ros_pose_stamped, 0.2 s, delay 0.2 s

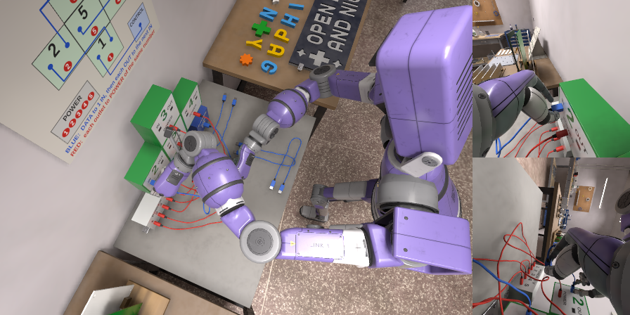R 527 43 157, 80 32 -50, -34 94 5, 3, tips 15 34 124, 16 59 126, 7 45 63, -10 43 56. L 699 148 260, 52 -1 -86, -13 -99 -6, 13, tips 15 -27 124, 15 -67 126, 6 -45 71, -10 -40 65. Base. Camera 406 318 1094, 9 -35 -93, -97 -23 -1
right_pose: {position: {x: 0.5265, y: 0.0434, z: 0.1567}, orientation: {x: -0.136, y: 0.856, z: 0.108, w: 0.487}}
right_gripper: {position: 0.0026}
right_thumb: {thumb_x: 0.0147, thumb_y: 0.0341, thumb_z: 0.1240}
right_index: {index_x: 0.0163, index_y: 0.0585, index_z: 0.1258}
right_middle: {middle_x: 0.0065, middle_y: 0.0449, middle_z: 0.0627}
right_ring: {ring_x: -0.0098, ring_y: 0.0435, ring_z: 0.0559}
left_pose: {position: {x: 0.6988, y: 0.1481, z: 0.2605}, orientation: {x: -0.961, y: 0.071, z: -0.268, w: 0.012}}
left_gripper: {position: 0.0134}
left_thumb: {thumb_x: 0.0150, thumb_y: -0.0274, thumb_z: 0.1243}
left_index: {index_x: 0.0151, index_y: -0.0667, index_z: 0.1258}
left_middle: {middle_x: 0.0061, middle_y: -0.0447, middle_z: 0.0710}
left_ring: {ring_x: -0.0097, ring_y: -0.0400, ring_z: 0.0651}
base: {forward: 0.0000, left: 0.0000, turn_left: 0.000}

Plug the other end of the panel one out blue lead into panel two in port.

right_pose: {position: {x: 0.5195, y: 0.0234, z: 0.1600}, orientation: {x: -0.069, y: 0.872, z: 0.072, w: 0.480}}
right_gripper: {position: 0.0000}
right_thumb: {thumb_x: 0.0163, thumb_y: 0.0487, thumb_z: 0.1191}
right_index: {index_x: 0.0186, index_y: 0.0427, index_z: 0.1197}
right_middle: {middle_x: 0.0065, middle_y: 0.0444, middle_z: 0.0631}
right_ring: {ring_x: -0.0098, ring_y: 0.0431, ring_z: 0.0559}
left_pose: {position: {x: 0.6578, y: 0.1389, z: 0.2547}, orientation: {x: -0.961, y: 0.107, z: -0.254, w: 0.000}}
left_gripper: {position: 0.0133}
left_thumb: {thumb_x: 0.0147, thumb_y: -0.0266, thumb_z: 0.1243}
left_index: {index_x: 0.0150, index_y: -0.0662, index_z: 0.1258}
left_middle: {middle_x: 0.0062, middle_y: -0.0444, middle_z: 0.0733}
left_ring: {ring_x: -0.0097, ring_y: -0.0401, ring_z: 0.0657}
base: {forward: 0.0001, left: 0.0000, turn_left: 0.000}
